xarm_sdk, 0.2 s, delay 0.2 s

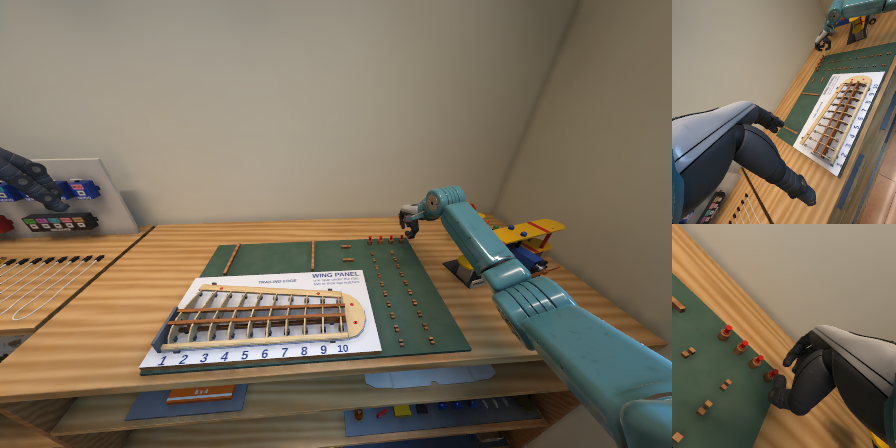R 693 -449 72, 14 -2 -99, 97 -18 14, 8, tips 17 30 106, 18 63 107, 6 43 75. L 478 257 368, 0 0 -100, -76 65 0, 96, tips 15 12 123, 21 -106 124, 4 -106 125. Base. Head -19 32. Camera 176 -29 489, 81 -27 -52, -32 -95 0
right.set_servo_cartesian([692.8, -449.4, 71.6, 172.1, -0.4, 79.8])
right.set_gripper_position(71)
right.move_thumb(17.4, 30.4, 106.0)
right.move_index(17.9, 63.3, 107.3)
right.move_middle(6.4, 43.5, 74.6)
left.set_servo_cartesian([477.6, 256.8, 368.2, 179.9, 0.1, -130.3])
left.set_gripper_position(850)
left.move_thumb(15.2, 12.0, 123.1)
left.move_index(21.2, -105.7, 124.2)
left.move_middle(4.1, -106.2, 125.3)
base.move(0.0, 0.0, 0.0)
head.move(-18.8, 31.6)

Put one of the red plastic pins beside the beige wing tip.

right.set_servo_cartesian([717.0, -462.5, 53.9, 173.9, -0.2, 65.8])
right.set_gripper_position(70)
right.move_thumb(17.5, 29.8, 105.4)
right.move_index(17.8, 63.5, 107.4)
right.move_middle(6.4, 43.1, 74.8)
left.set_servo_cartesian([477.6, 256.8, 368.1, 180.0, 0.0, -130.3])
base.move(0.0, 0.2, 0.0)
head.move(-18.7, 31.6)
